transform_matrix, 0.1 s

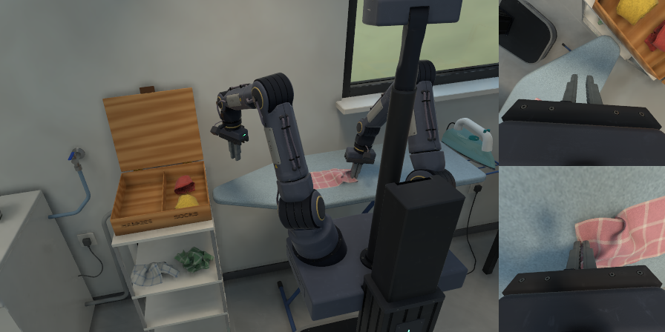R 443 -156 893, 4 15 -99, 20 97 15, 4. L 449 332 1073, 0 0 -100, 82 57 0, 15. Base. Camera -699 456 1745, 84 -13 -53, -19 -98 -7
right matrix: -0.978 0.205 0.035 0.443 0.208 0.967 0.149 -0.156 -0.004 0.153 -0.988 0.893; gripper: 0.004
left matrix: -0.573 0.820 0.002 0.449 0.820 0.573 0.001 0.332 -0.001 0.002 -1.000 1.073; gripper: 0.015
base: 0.000 0.000 0.000

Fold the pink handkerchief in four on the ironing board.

right matrix: -0.978 0.204 0.038 0.444 0.208 0.966 0.154 -0.152 -0.005 0.159 -0.987 0.890; gripper: 0.006
left matrix: -0.573 0.820 0.002 0.449 0.820 0.573 0.000 0.332 -0.001 0.002 -1.000 1.073
